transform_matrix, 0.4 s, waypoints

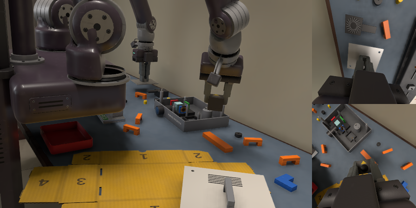R 367 -212 138, 29 37 -88, 78 -63 -1, 36. L 440 328 55, 0 -1 -100, -100 9 0, 9. Base. Camera -152 -794 360, 48 82 -31, 87 -49 6
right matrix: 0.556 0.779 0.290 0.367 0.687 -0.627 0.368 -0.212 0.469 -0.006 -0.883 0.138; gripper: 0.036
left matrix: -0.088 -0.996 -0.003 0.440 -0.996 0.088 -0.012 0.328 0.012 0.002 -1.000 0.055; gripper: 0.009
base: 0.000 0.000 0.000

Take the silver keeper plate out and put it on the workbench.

right matrix: 0.556 0.779 0.289 0.367 0.687 -0.627 0.368 -0.212 0.467 -0.006 -0.884 0.138; gripper: 0.026
left matrix: -0.089 -0.996 0.001 0.440 -0.996 0.089 -0.004 0.340 0.003 -0.001 -1.000 0.015; gripper: 0.000
